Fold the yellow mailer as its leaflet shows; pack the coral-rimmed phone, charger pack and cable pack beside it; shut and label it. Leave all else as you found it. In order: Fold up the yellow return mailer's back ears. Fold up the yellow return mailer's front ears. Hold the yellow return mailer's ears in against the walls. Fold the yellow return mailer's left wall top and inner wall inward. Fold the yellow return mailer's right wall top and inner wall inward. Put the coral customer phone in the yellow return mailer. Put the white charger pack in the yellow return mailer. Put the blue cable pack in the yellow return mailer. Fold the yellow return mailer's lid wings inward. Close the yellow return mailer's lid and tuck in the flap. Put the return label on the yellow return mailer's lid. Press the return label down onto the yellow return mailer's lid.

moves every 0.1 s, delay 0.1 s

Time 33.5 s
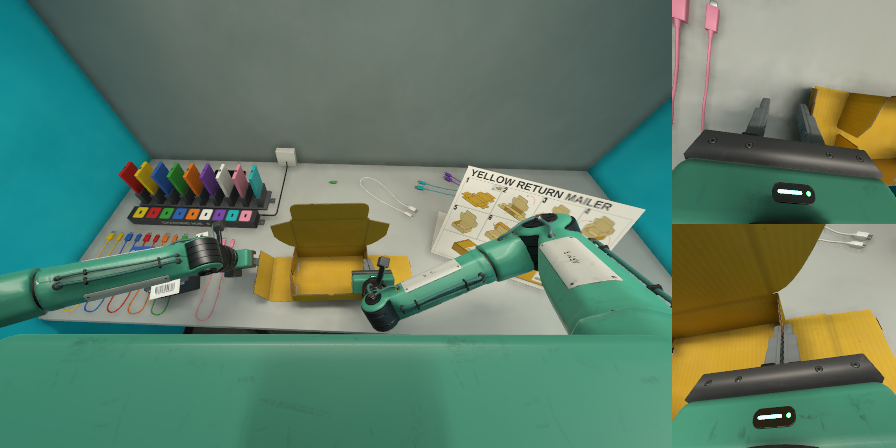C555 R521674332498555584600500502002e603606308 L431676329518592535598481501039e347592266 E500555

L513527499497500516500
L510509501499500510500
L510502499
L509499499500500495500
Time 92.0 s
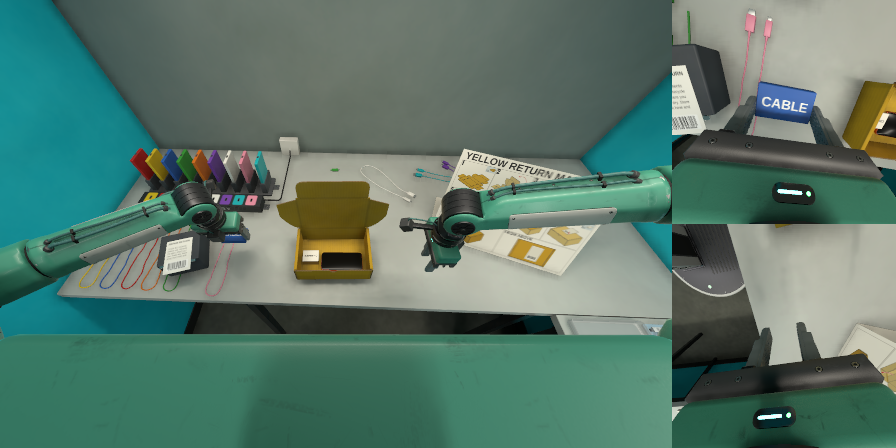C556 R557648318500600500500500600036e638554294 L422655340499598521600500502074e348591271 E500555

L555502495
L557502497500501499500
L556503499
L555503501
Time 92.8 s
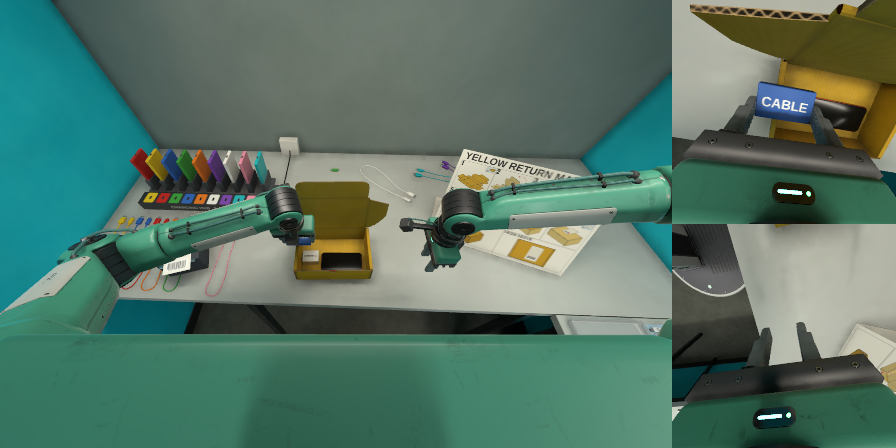C556 R557648318500600500500500600036e637554294 L470658341500598521600500502074e381610297 E500555

L552503505e549510520
L544502504
L533501502
L517501501
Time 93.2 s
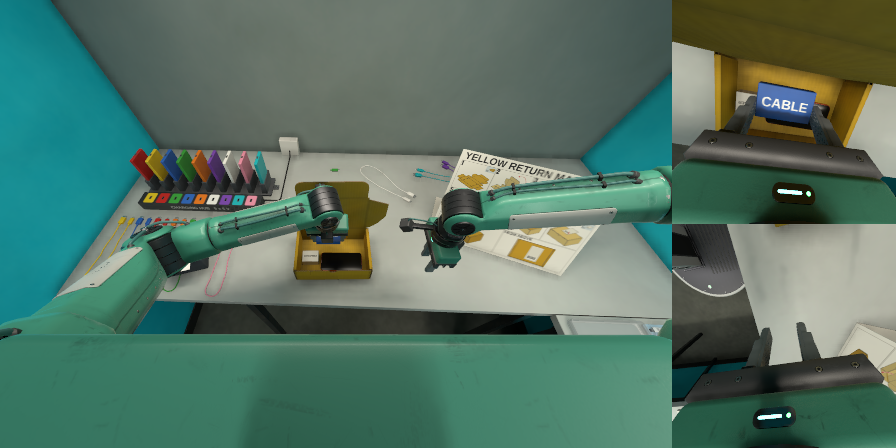C556 R557648318500600500500500600036e637554294 L492660343500598521600500502074e404616306 E500555

L504500500
hold
hold
hold
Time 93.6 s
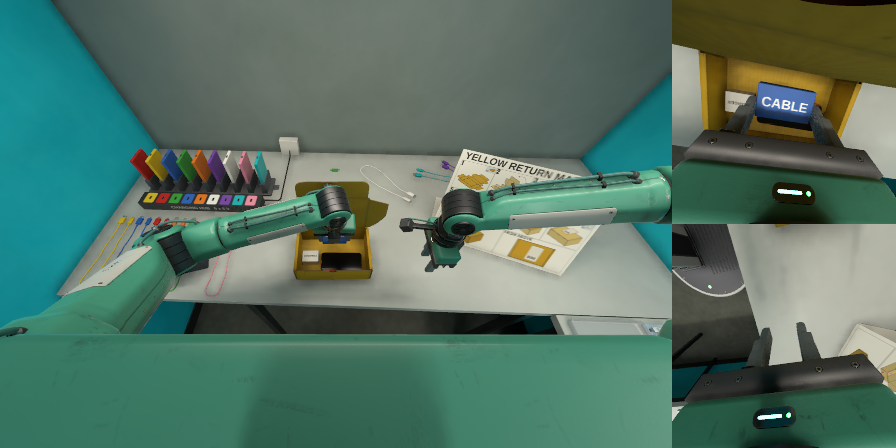C556 R557648318500600500500500600036e637554294 L494661344500598521600500502074e406616307 E500555

hold
hold
L498499499
hold
hold
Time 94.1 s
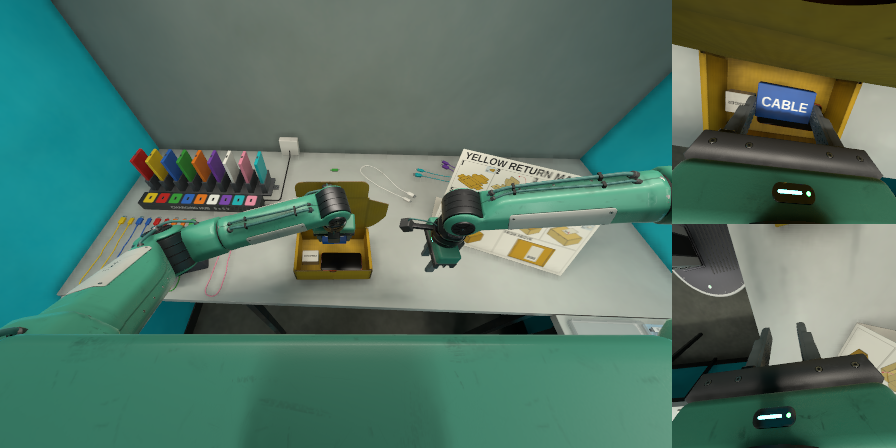C556 R557648318500600500500500600036e637554294 L493661344500598521600500502074e405616307 E500555

hold
L498516503
L498532506500500501500
L498538508
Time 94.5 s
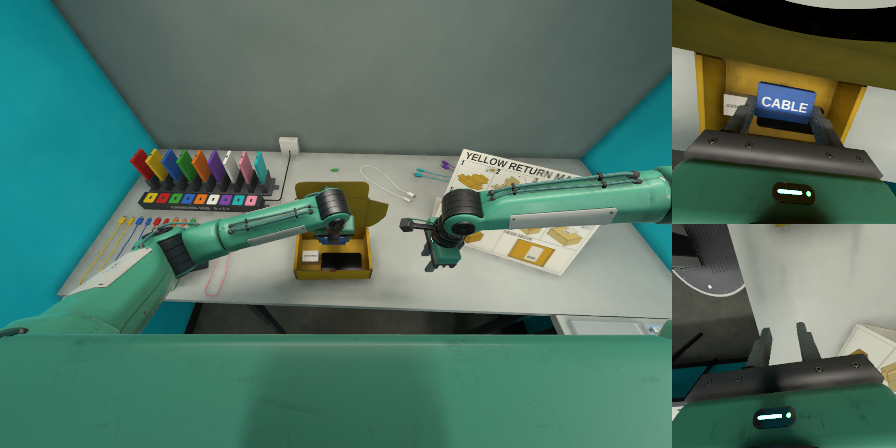C556 R557648318500600500500500600036e637554294 L493666345500598521600500502074e405617306 E500555

L499536508e505508495
L499528504e503505497
L499517501
L499508499
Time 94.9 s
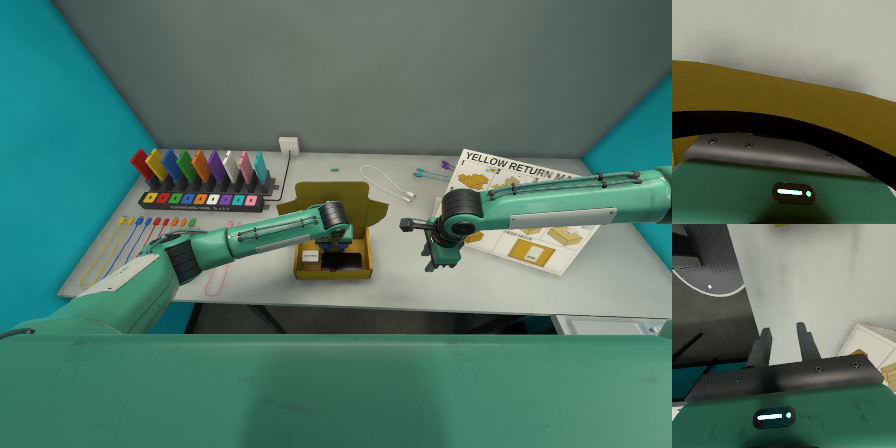C556 R557648318500600500500500600036e637554294 L493679348499598521600501502074e407620304 E500555

hold
hold
hold
R491498510505500500500 L500500499500500500512
R483496521510500500500 L500497499
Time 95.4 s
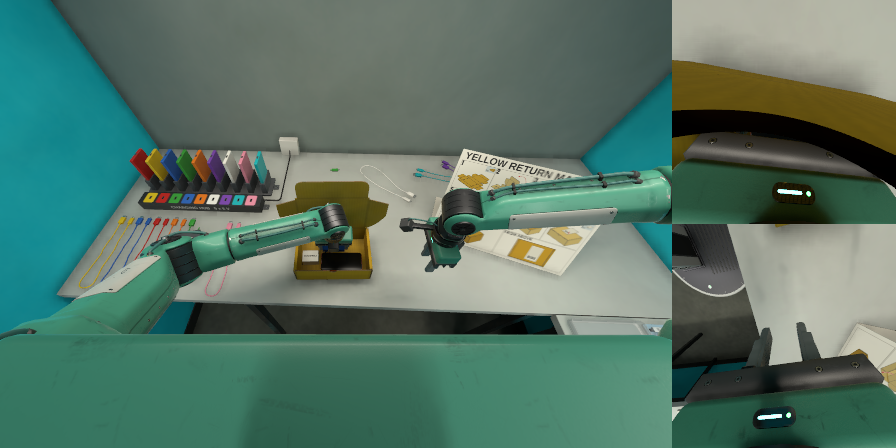C556 R557648318500600500500500600036e637554294 L493681348499598521600501501074e407621303 E500555

R477494528512499500500 L499484496
R475494530514499500500 L498470493
R478495526512499500500 L499462491
R484496519509500500500 L499459491500501500500
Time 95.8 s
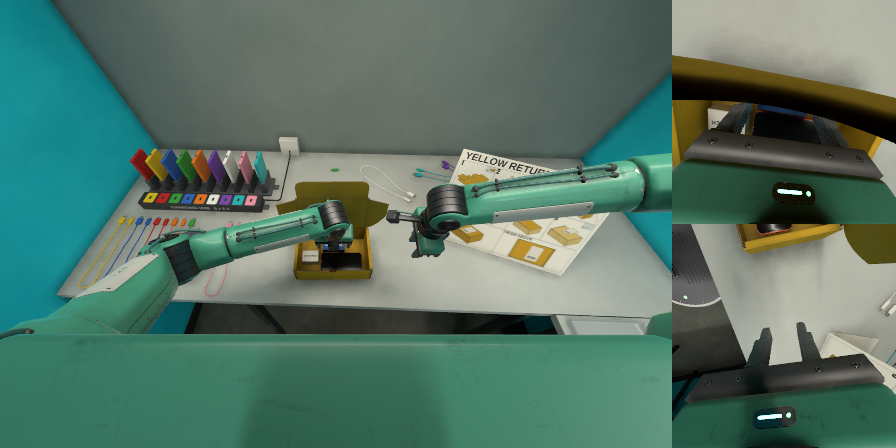C556 R548646330500598517499483598036e631554301 L493675346499598521600501501086e406620304 E500555

R492497510506500500500e492498508 L493463490500505501500e490485508
R497498502 L486471489500510502500
L481483490499514503500
L479493491499516504500
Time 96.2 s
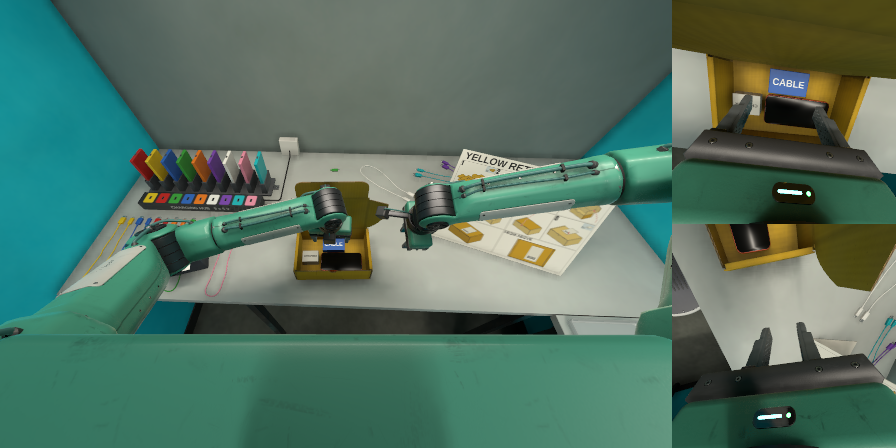C556 R544645335500596526499474596036e627554305 L490659342499598521600502494086e402614306 E500555

L477497492500517504500
L478499491499518504500
L478499491499518504500
L478498492500517504500
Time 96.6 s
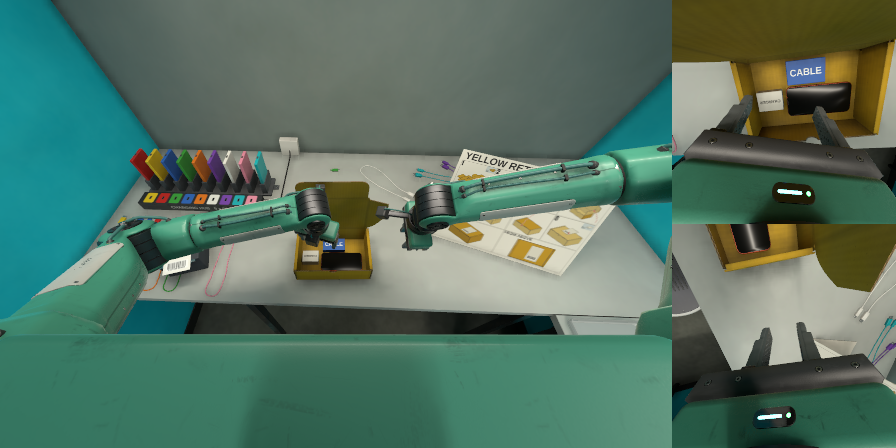C556 R544645335500597526499474596036e627554305 L481658338499598520595508469086e392610305 E500555

L478498492500517504500
L478498492499517504500
L479498491499517504500e480485496
L478498491500518504500
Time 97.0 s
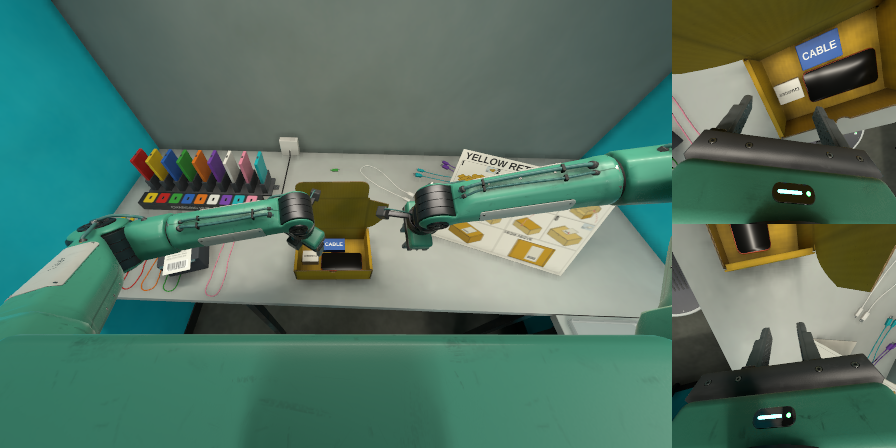C556 R544645335500597526499474597036e627554305 L472657335498598520583513445086e383605303 E500555

L478498492500518504500
L479498492499517504500
L478497492499517504500
L478497492500517504500
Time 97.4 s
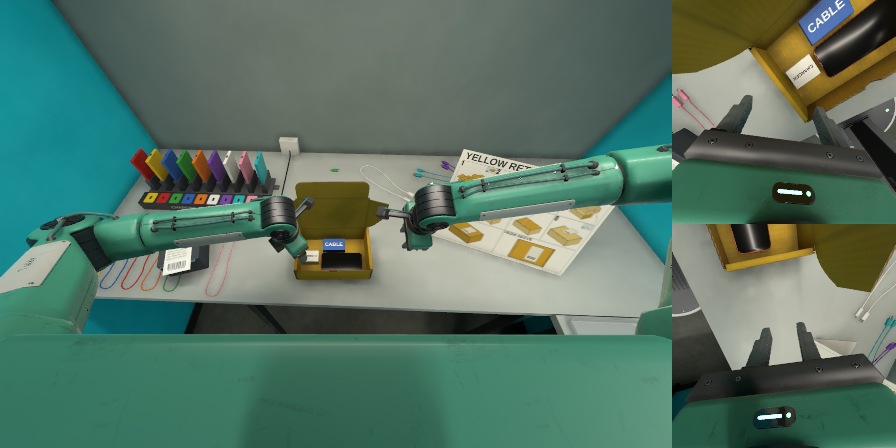C556 R544645335500597526499474597036e628554305 L461656331497598520561517423086e372597299 E500555

L479495494501517504500
L479493497501517503500
L481491499501517503500
L482489501501517504500
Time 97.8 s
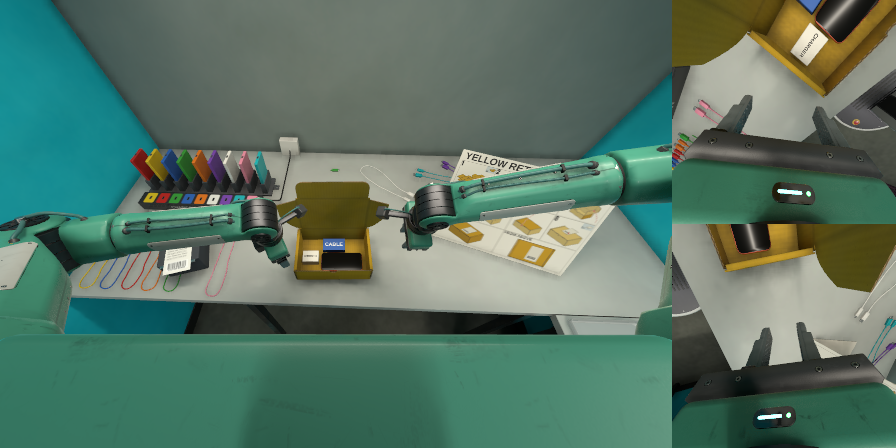C556 R544645335500597526499474597036e628554305 L453655330497598521541520411086e366593295 E500555

L483487503502518504500
L483486505502517503500
L484485506502517502500
L486485505502515502500
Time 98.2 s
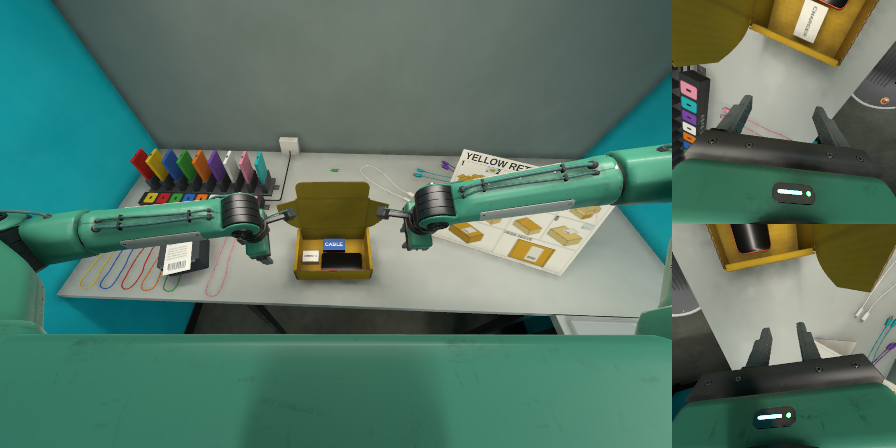C556 R544646335500597526499474597036e628554305 L446650331498597524516524404086e359586291 E500555

L492491503502509502500
hold
hold
L500499499
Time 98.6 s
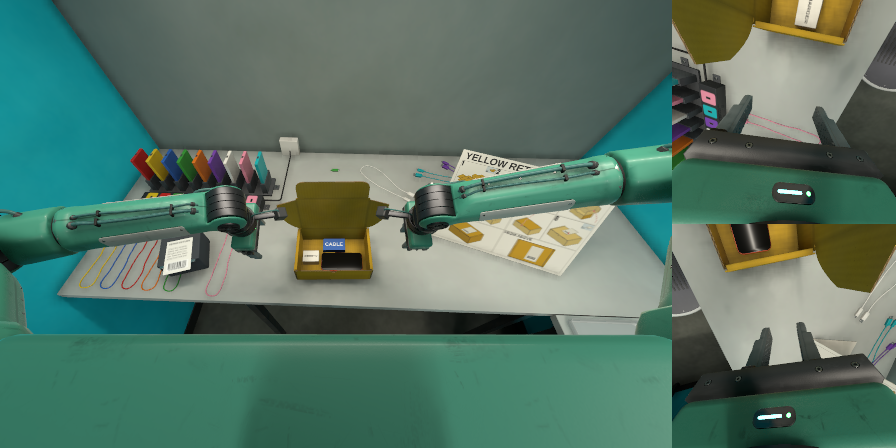C556 R544645335500597526499474597036e628554305 L442646333499596526501526404086e356582289 E500555

R500499500499500501500 L500499500499500499460
R499497506497499506500 L500496506497501493460
R499494514495498512500 L501493514496502487460e491491491
R499492518494497516500 L501492517495502485500
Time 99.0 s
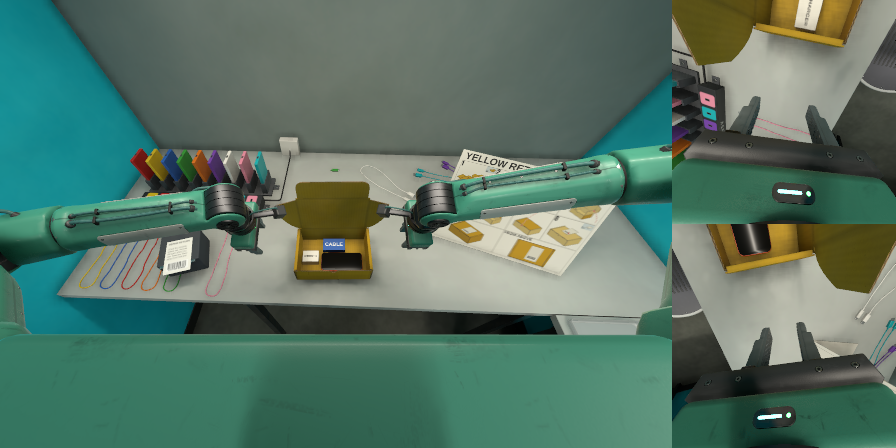C556 R544645336496597524499476597036e629554304 L442646334504597524501524403054e355581288 E500555

R500492518494497516500 L501491518494502484500
R500492517494497516500 L501492517494503484500
R499492517494497516500 L502492516495503484500
R499492517494498516500 L501492516495502484500
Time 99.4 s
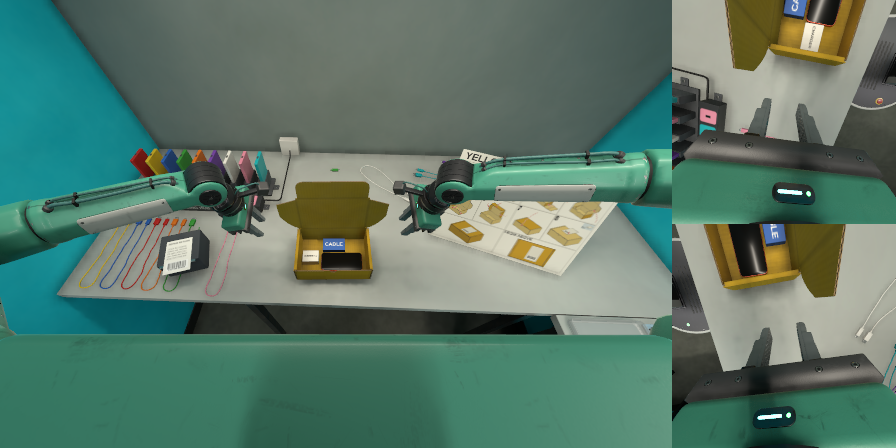C556 R544642344473595514499485599036e635555297 L443642342527595515502515401035e351578284 E500555

R499492517495498516500 L501492517494502484500
R499493517495497516500 L501492517494502484500
R499493517494497515500 L502492516495502484500
R497493517494497516500 L502493517495502483500
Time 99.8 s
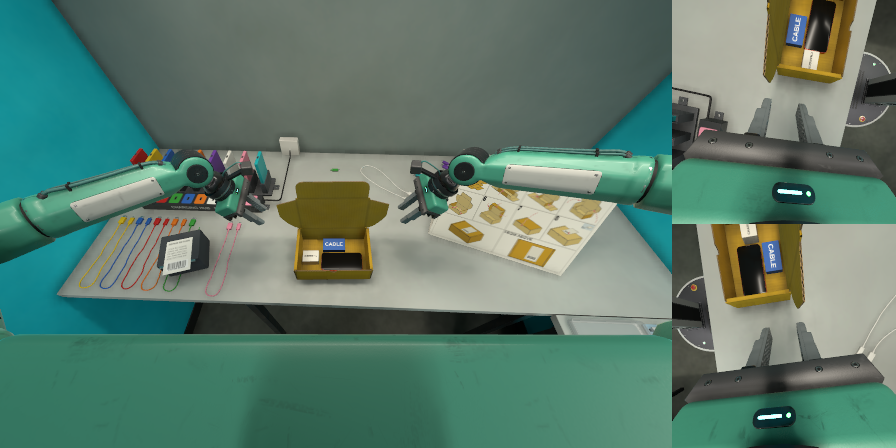C556 R543639352451587505498494600036e638559294 L443639349549587506501506400035e351579282 E500555

R495496516494497516500 L505496516495503484500
R489504512495498513500e489519511 L512504512496502487500e512513512
R481512508497499509500 L519512508496501490500
R477518503499499505500 L522518504498501495500
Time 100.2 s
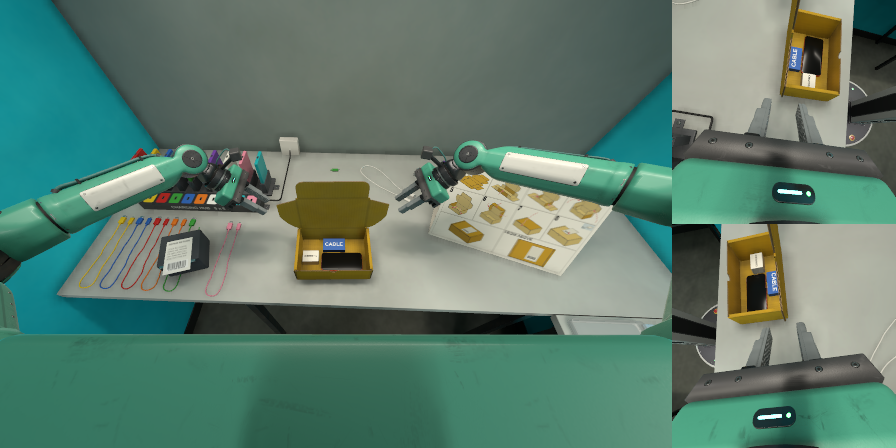C556 R541638359433574495494502600036e636568295 L446638356568574498498499400035e354584284 E500555

R477521498 L523521499
R479520496 L521520496
R483517496 L518517496
R490509497 L510509498
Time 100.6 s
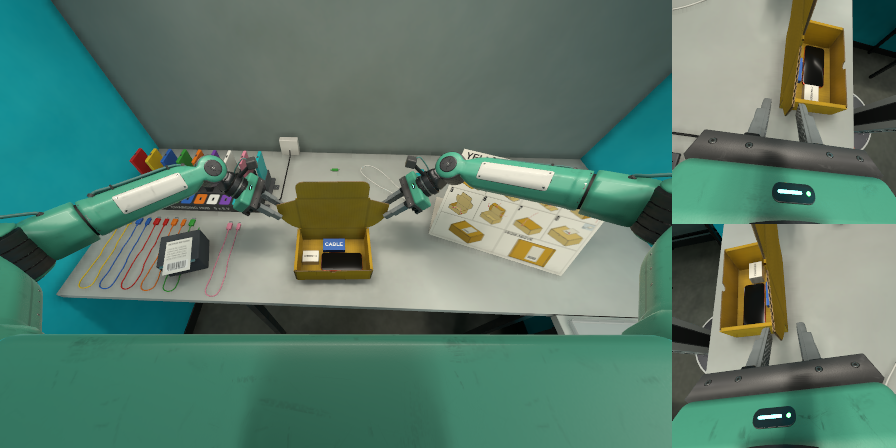C556 R531646360429570493493503600036e630574300 L455647357571570495497497400035e359590289 E500555

hold
L500499499
L500499499
hold
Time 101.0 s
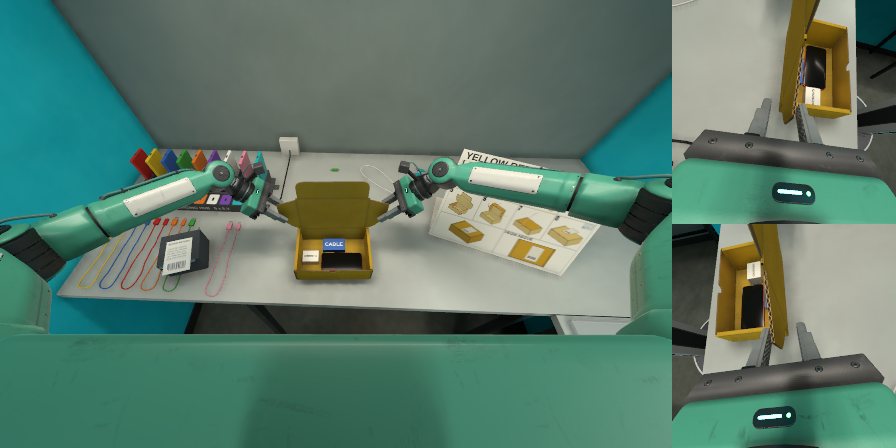C556 R528649359429571493493503600036e628576301 L458649357571570496497497400035e361592290 E500555

hold
R499499500
hold
hold
hold
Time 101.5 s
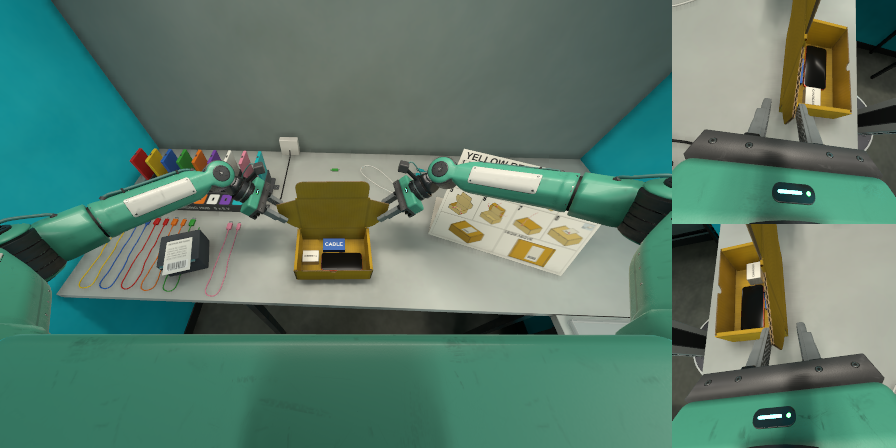C556 R528649360430571493493503600036e628576301 L458649357571571496497497400035e361592290 E500555

R500498499500500500465 L500499499500500500464
hold
R500499499
L500499499
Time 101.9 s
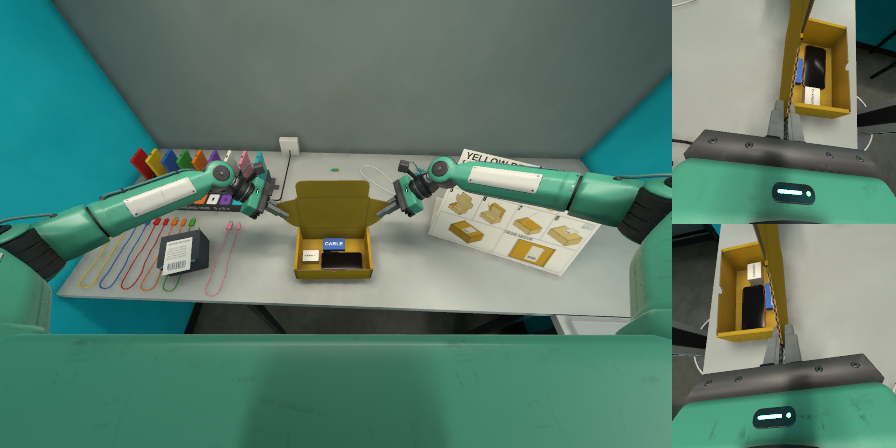C556 R528649360430571493493503600003e628576301 L458649357571570496497497400002e361592290 E500555

hold
hold
R500500497500508500500e503493499 L500499497500493500500
R500500495500516499500 L500499495500486501500
R499499493501519499500 L501499493500483501500
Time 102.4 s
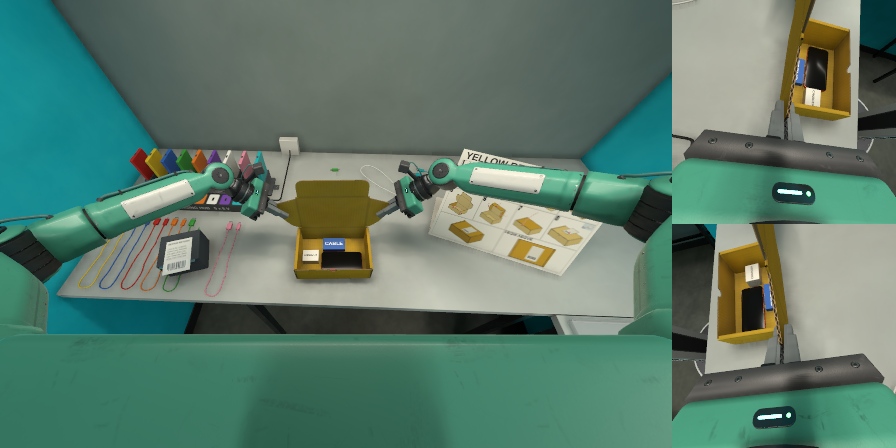C556 R528649359429571498501504600002e629574301 L458649357571571501504497400002e360592289 E500555

R499500493500519499500 L501499493500482501500e490492491
R498500494500518499500 L502500494500481501500e492492493
R498500495500518499500 L502500495499482501500e494493495
R498500495500515499500 L502500496499485501500e497496498
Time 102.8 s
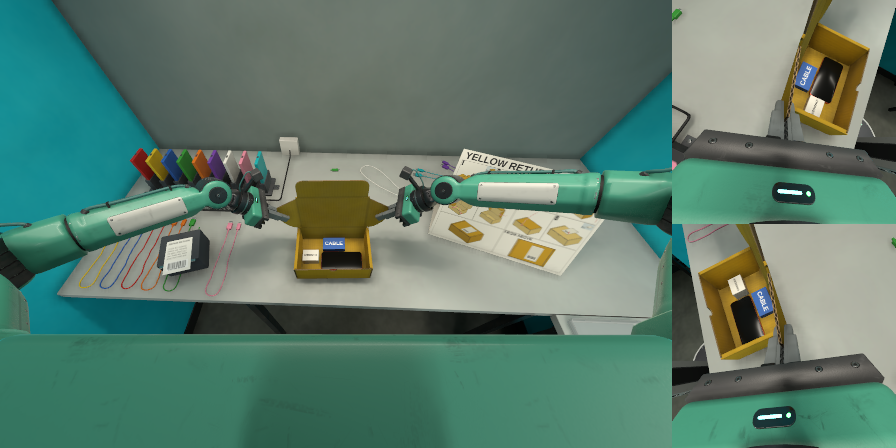C556 R528649357432571518529503596002e632567300 L458649355567571520531498405002e355589284 E500555

R498500496500512499500e487471515 L502500497499489501500e499498500
R498500496499509499500 L502500496499491500500
R497501495499509499500 L502500496499490501500
R496501494500513499500 L503501495500486501500
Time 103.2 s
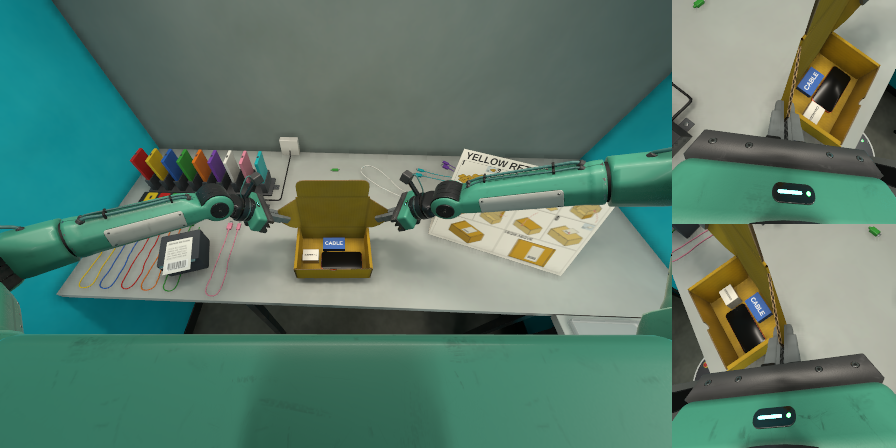C556 R527649356437572531547503588002e631559302 L459649353562572532549497413002e353587282 E500555

R496501493500517499500 L505501494500483501500
R495501494500519499500 L505501494499482500500
R494501496499518499500 L505501495499482500500
R494501497499518499500e494525499 L506501495499482500500
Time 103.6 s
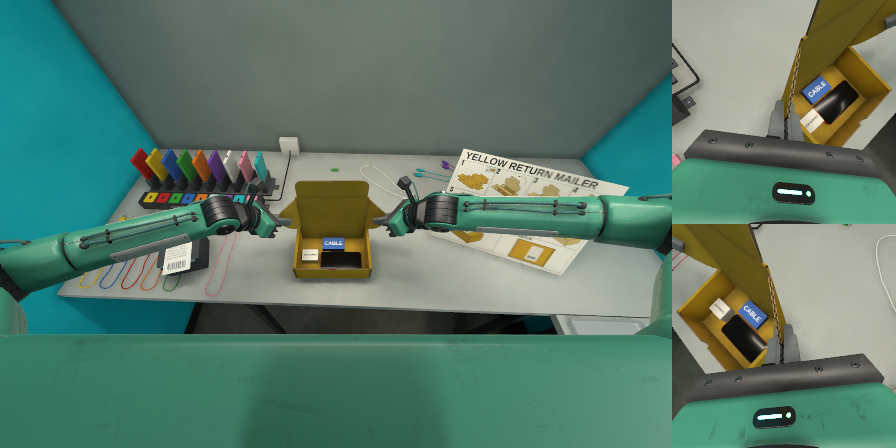C556 R526649354449572547569502573002e635578294 L460649352550572548570499429002e354595279 E500555

R494501497500518499500 L506501495499482500500
R494501496502517499500 L506502495501483500500
R494502495503517500500 L507503494503483500500
R494502494504518500500 L507503494503482500500
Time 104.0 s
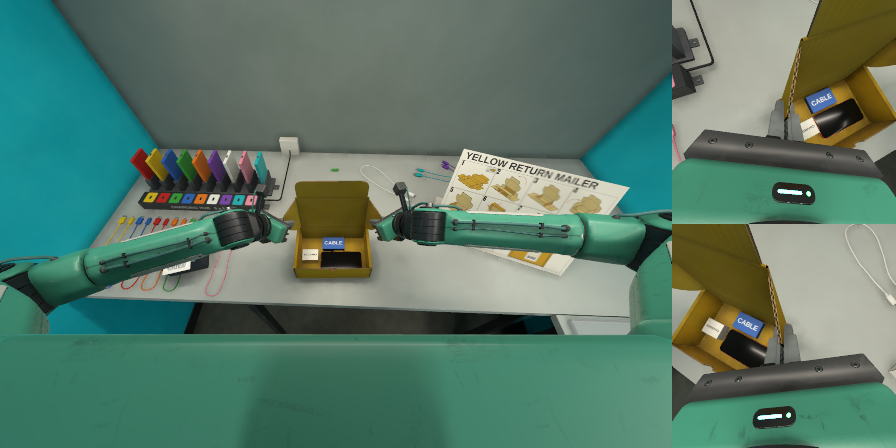C556 R524649352462571559584500554002e632586293 L462649350536571560586500448002e358603277 E500555

R494502494505517500500 L507503494504483499500
R494502495505516501500e481525505 L507503494504484499500
R494502495505517501500e479524506 L507504494505484499500e522526499
R494503495506516501500e477526504 L506504494506484498500
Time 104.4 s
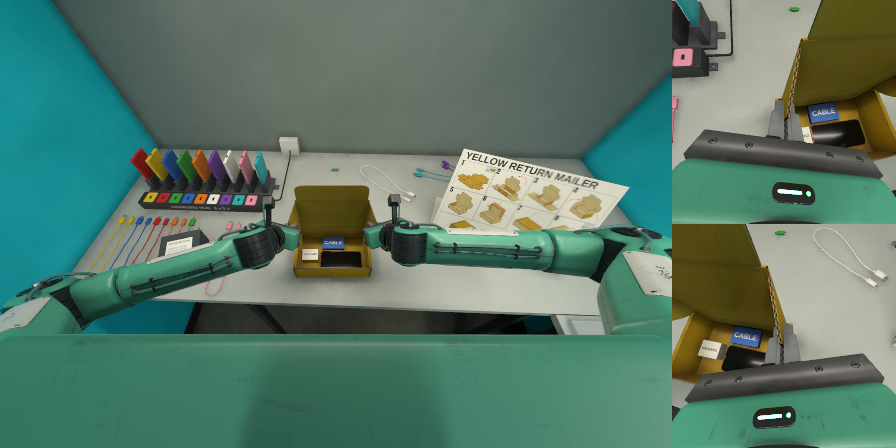C556 R522649350479566572596498529002e625598294 L464649348518565573596503474002e366615276 E500555

R494503494508515502500e477527501 L506505493507485498500
R495504493510514502500 L506506493509486497500
R495505493512513502500 L505506492511487497500
R496506492514510502500 L504508492513490497500
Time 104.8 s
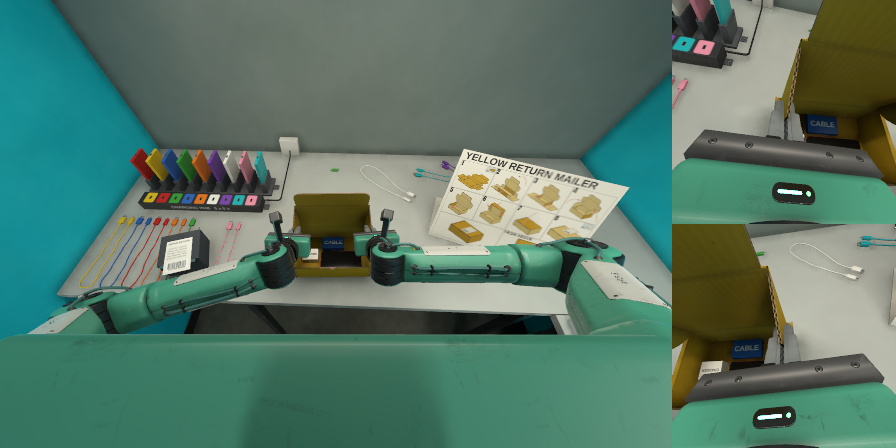C556 R520651348496555584600499506002e616610295 L466651346502554584600501497002e376627273 E500555

R498507492515506502500 L503509491515494498500
R499508492517504501500e490516492 L502510491516497499500e505511485
R499509492518502501500 L502511491517499499500e503508486
R499509492518500500500 L501511492517500500500e503507487
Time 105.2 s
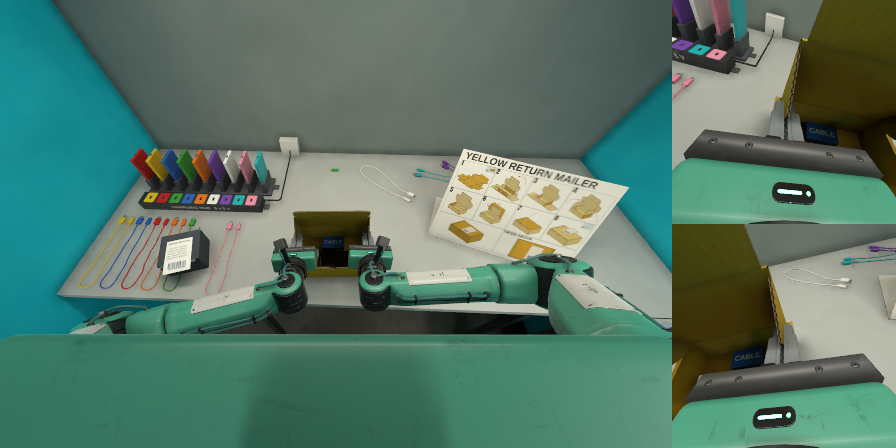C556 R519654345502533594600503496002e609619291 L467654343495532594600498506002e381634266 E500555

R499509493517500500500 L501510492516500500500e504507489
R499505495510500500500 L501507494509500500500
L502503497503501500500
hold
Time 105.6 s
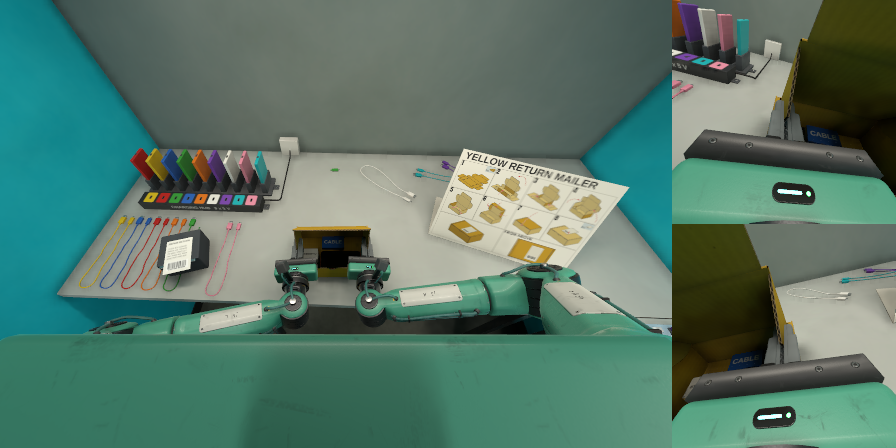C556 R519657343503514599600504497002e607624288 L467657341494514599600496506002e383637261 E500555

hold
L501501498500501500526
hold
hold
hold
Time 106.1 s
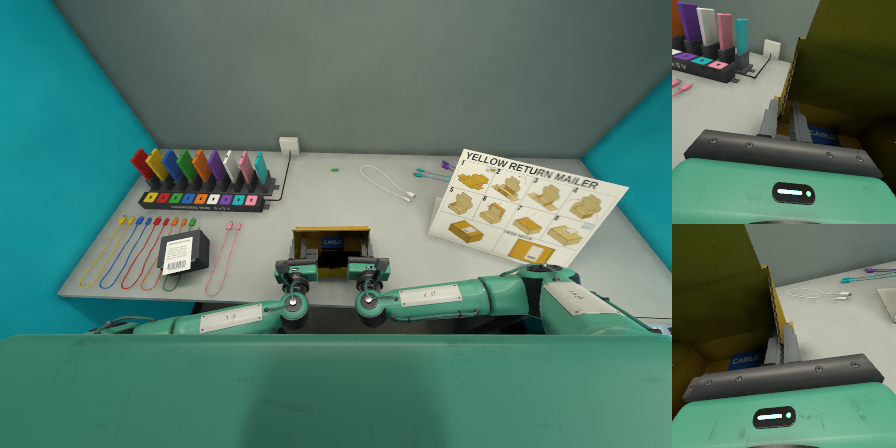C556 R519657343502515599600504497002e607624288 L467658340495514599600496506028e383637261 E500555

L500499497
L500497484
L500495471499500501500
L500494463499501501500e493500485
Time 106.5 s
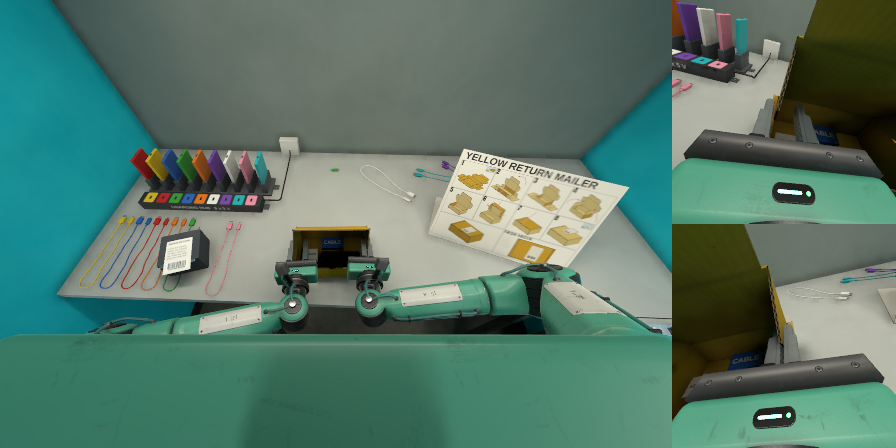C556 R519657343502515599600504497002e607624288 L467657336495514599600496505028e382637258 E500555

L495494466499502502500e488495488
L483495481496506506500
L473496497493509510500
L470496505492510512500
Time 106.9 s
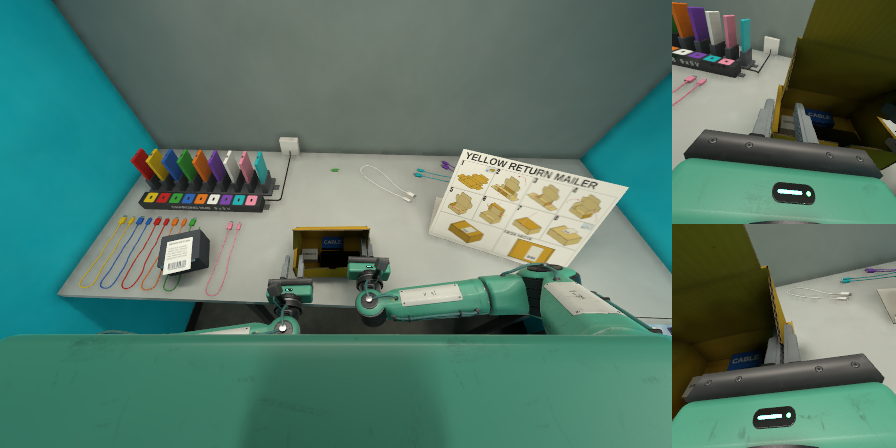C556 R519657343502515599600503497002e607624289 L464655325499518598600501501028e375634254 E500555

L472495507492511512500
L478493510491511512500
L484489513491510512500e475465514
L491484516492510511500e482468518
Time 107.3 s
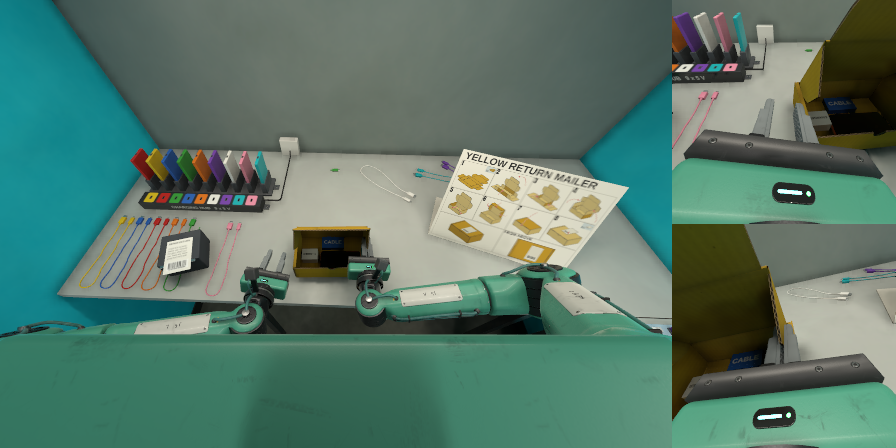C556 R519657343502515599600503497002e607624288 L453653328510531595597518484028e360618256 E500555

L496481519492511511500e486470520
L499480520492511512500
L500480519491511512500
L501480519491510511500
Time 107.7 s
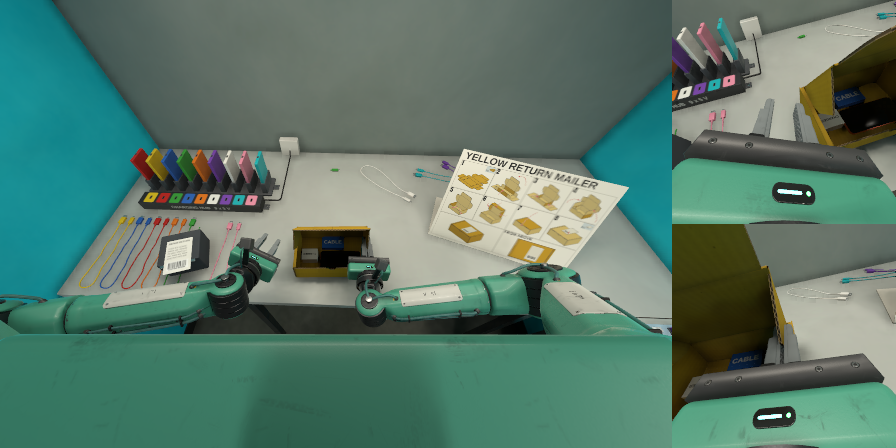C556 R519657343502515599600503497002e607624288 L450646336518545588588532466028e353605264 E500555

L502480517492510511500
L504479514492511512500
L506478510491511512500
L509477505491510511500
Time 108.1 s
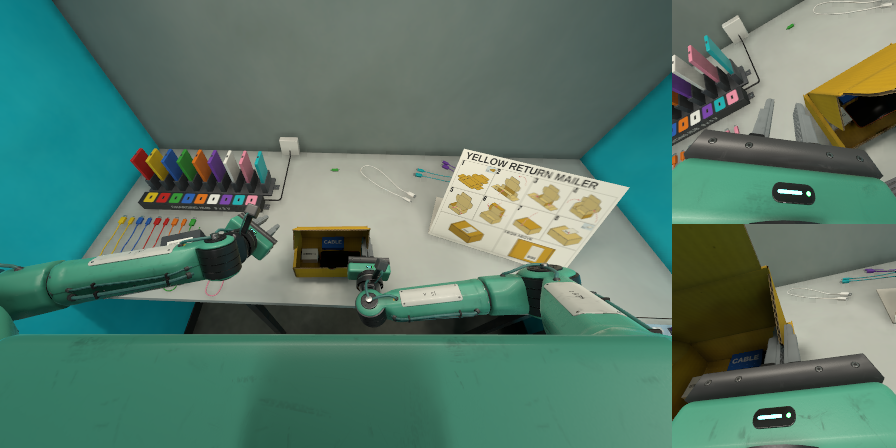C556 R519657343502515599600503497002e607624288 L451637344521559578575541448028e352595273 E500555

L511477501491510511500
L513476498491511512500e509478529
L514475496491511512500
L515475496492510512500
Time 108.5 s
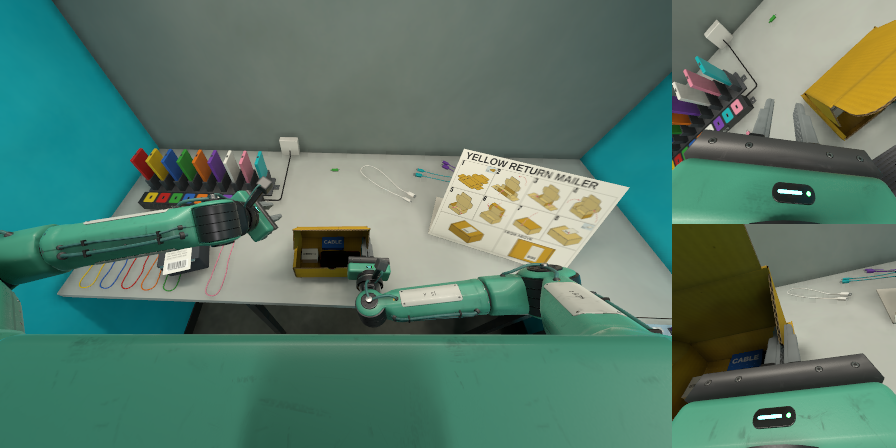C556 R519657343502515599600503497002e607624288 L455628345521573565558545432028e354586285 E500555

L516477495492510512500
L518482494491510511500
L521486492491511511500
L524491490491511512500
